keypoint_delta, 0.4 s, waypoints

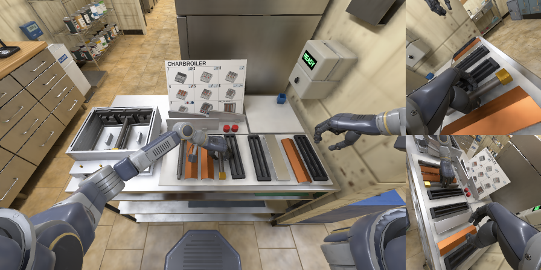R 401 411 287, 0 100 0, -64 0 77, 26, tips 15 27 125, 24 68 126, 6 67 126, -10 40 66, -21 39 60. L 81 620 351, 21 98 0, -98 21 -1, 25, tips 15 -27 124, 24 -67 125, 6 -67 125, -10 -40 66, -22 -39 60. Base. Head 0 52. Camera 648, 0 79 61, 100 0 0

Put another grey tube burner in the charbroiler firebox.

R499500500504500497498500503t500499499i500499500r500500500l500500500 L500504500504499500496501500t500500500i500500501m500500500r500500500l501500500 B500500500
